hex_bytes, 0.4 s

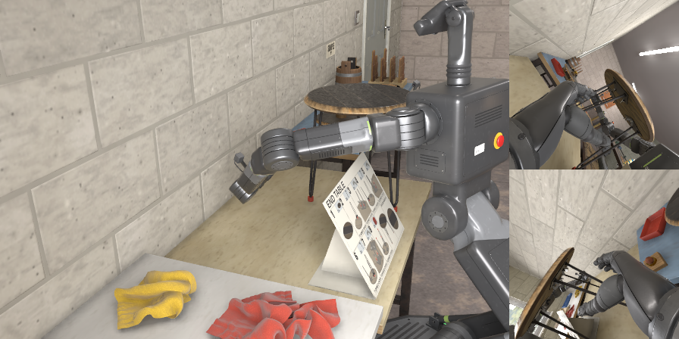R 495 542 1982, -42 -17 -89, -90 2 43, 92, tips 15 -7 124, 21 100 125, 4 100 126, -12 101 122, -28 100 104. L 102 575 1615, 94 -33 10, 13 8 -99, 92, tips 15 7 124, 21 -100 126, 4 -100 126, -12 -101 122, -28 -101 104. Base. Camera 818, -2 37 93, 100 4 0

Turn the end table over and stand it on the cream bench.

91A69163A6FA8007E10808008008008008008008008008008008008008008008008ECA5E6FA8ED7EB91409A800800800800800800800800800800800800800800800800800800
